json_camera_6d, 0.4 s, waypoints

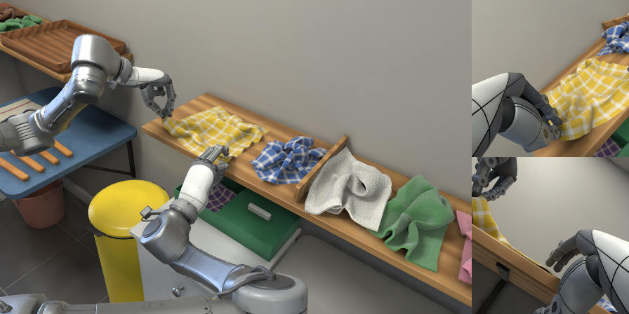R -45 27 909, 45 -18 87, 24 -92 -32, 66, tips 12 10 134, 25 92 135, 7 92 135, -11 43 71. L -186 -119 960, 15 71 68, -78 51 -36, 0, tips 18 -44 133, 26 -56 135, 7 -54 134, -11 -46 61. Base. Camera 1637, 7 -80 -60
{"right": {"position": [-0.045, 0.027, 0.909], "rotation": [-0.857, -0.356, 0.372, 0.243, -0.916, -0.319], "gripper": 0.066, "thumb": [0.012, 0.010, 0.134], "index": [0.025, 0.092, 0.135], "middle": [0.007, 0.092, 0.135], "ring": [-0.011, 0.043, 0.071]}, "left": {"position": [-0.186, -0.119, 0.960], "rotation": [0.602, 0.483, -0.636, -0.785, 0.506, -0.358], "gripper": 0.000, "thumb": [0.018, -0.044, 0.133], "index": [0.026, -0.056, 0.135], "middle": [0.007, -0.054, 0.134], "ring": [-0.011, -0.046, 0.061]}, "base": [0.000, 0.000, 0.000]}

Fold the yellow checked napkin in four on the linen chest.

{"right": {"position": [-0.046, 0.028, 0.911], "rotation": [-0.857, -0.356, 0.371, 0.244, -0.917, -0.315], "gripper": 0.066, "thumb": [0.012, 0.010, 0.133], "index": [0.025, 0.092, 0.135], "middle": [0.007, 0.092, 0.135], "ring": [-0.011, 0.043, 0.071]}, "left": {"position": [-0.186, -0.119, 0.960], "rotation": [0.602, 0.483, -0.636, -0.785, 0.506, -0.358], "gripper": 0.000, "thumb": [0.020, -0.062, 0.126], "index": [0.023, -0.045, 0.131], "middle": [0.006, -0.048, 0.131], "ring": [-0.011, -0.046, 0.060]}, "base": [0.000, 0.000, 0.000]}
